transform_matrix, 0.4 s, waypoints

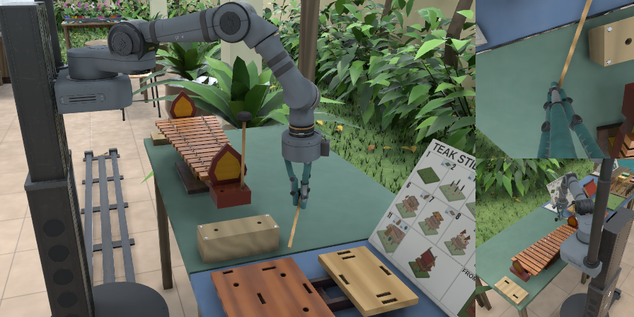R 556 -368 69, 7 2 -100, -89 -46 -7, 13. Base. Camera 84 -1299 614, 28 88 -38, 95 -30 0
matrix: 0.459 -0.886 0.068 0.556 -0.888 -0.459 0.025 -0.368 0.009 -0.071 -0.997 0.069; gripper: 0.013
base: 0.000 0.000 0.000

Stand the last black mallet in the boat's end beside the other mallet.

matrix: 0.351 -0.845 0.403 0.496 -0.933 -0.276 0.233 -0.420 -0.085 -0.457 -0.885 0.178; gripper: 0.007
